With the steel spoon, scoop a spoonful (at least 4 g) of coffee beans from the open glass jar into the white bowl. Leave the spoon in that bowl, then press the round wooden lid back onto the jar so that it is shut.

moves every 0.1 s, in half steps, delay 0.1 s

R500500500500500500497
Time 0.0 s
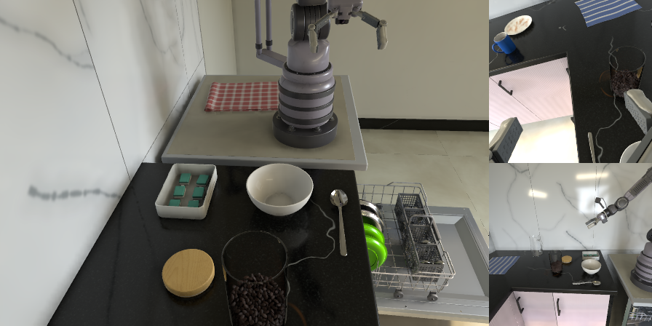C537 R540555394494552415400503509092

R501502497504492511500
R504506494512478525493
R506510493517464538500
R508512493521454548496
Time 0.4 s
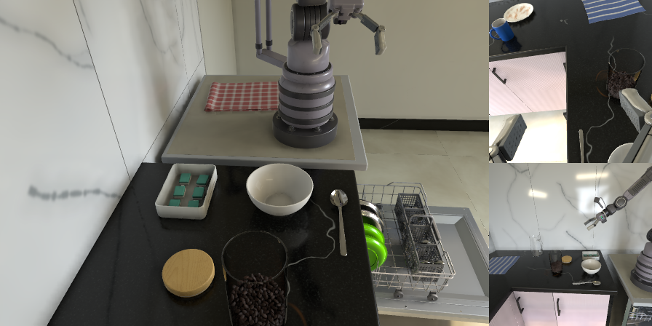C537 R540556393497557418400491498085

R506510493519458542500
R505508496514468529500
R506506498510474520500
R506504498508476516500
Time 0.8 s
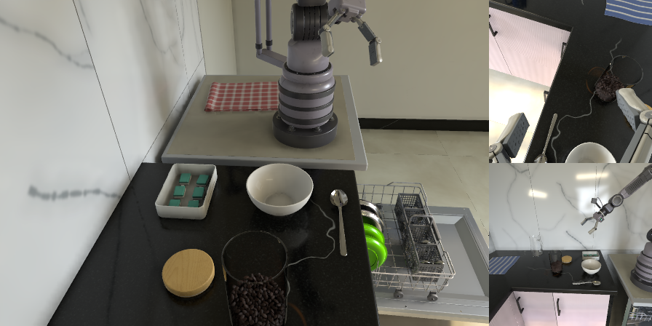C537 R542558392501566425411466469082

R505506496508476514500
R505508496508470520496
R507512497512456530500
R512514497515442537493
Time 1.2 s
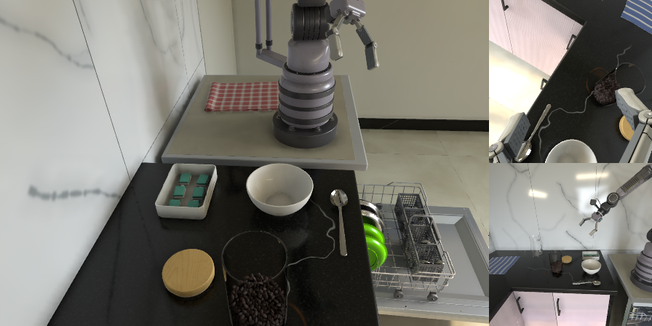C537 R543560391508573432430456444078

R512518497515434537500
R512520497513432533495
R512518497510430530500
R512518497508428527495
